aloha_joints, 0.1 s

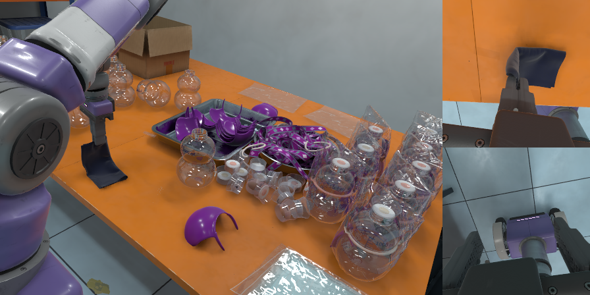R joints -33 53 -13 84 -10 52 31, 492 31 934, 0 0 -100, 0 -100 0, 94. L joints 112 45 -36 92 57 49 -93, -317 507 821, 0 1 -100, 99 -14 0, 3. Torso joints 228. Camera 392 72 1290, -49 71 -50, 78 62 12
[1.963, 0.785, -0.621, 1.597, 0.988, 0.852, -1.621, 0.03, -0.569, 0.925, -0.223, 1.470, -0.178, 0.911, 0.540, 1.00, 0.228]

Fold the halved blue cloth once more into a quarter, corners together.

[1.937, 0.754, -0.624, 1.644, 0.982, 0.835, -1.620, 0.00, -0.569, 0.925, -0.223, 1.470, -0.178, 0.912, 0.540, 1.00, 0.228]
